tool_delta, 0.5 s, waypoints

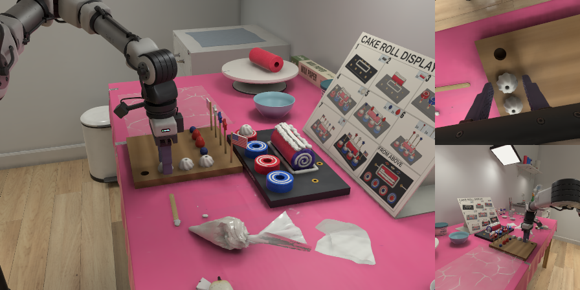R -125 482 848, 0 100 0, -26 0 97, 49. Base. Camera 1280, -1 46 89, 100 1 0

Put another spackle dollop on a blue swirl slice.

R500500505500500500481 B500500500
